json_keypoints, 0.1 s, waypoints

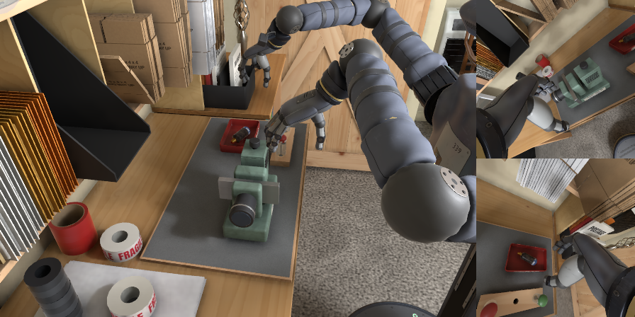R 552 -388 236, 0 0 -100, 84 -55 0, 60, tips 15 10 125, 24 84 125, 6 84 125, -10 40 66, -21 40 59. L 454 21 284, 0 0 -100, -99 15 0, 78, tips 15 0 124, 21 -93 125, 4 -93 126, -13 -94 122, -28 -94 107. Base. Camera 520 702 751, 7 -80 -60, -100 -6 -4
{"right": {"points": [551.8, -388.3, 356.2, 518.4, -366.2, 236.3, 584.8, -409.9, 236.0], "thumb": [15.1, 9.5, 124.5], "index": [23.7, 84.1, 125.3], "middle": [6.2, 84.1, 125.2], "ring": [-9.7, 40.2, 65.9], "little": [-21.0, 39.6, 59.1]}, "left": {"points": [454.3, 21.0, 403.8, 405.3, 28.4, 284.0, 502.4, 13.9, 283.7], "thumb": [15.0, -0.2, 124.2], "index": [20.9, -93.3, 125.4], "middle": [3.8, -93.3, 125.5], "ring": [-12.8, -94.4, 121.8], "little": [-27.8, -94.5, 107.1]}, "base": [0.0, 0.0, 0.000]}

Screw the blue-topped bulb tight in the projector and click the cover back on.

{"done": true}
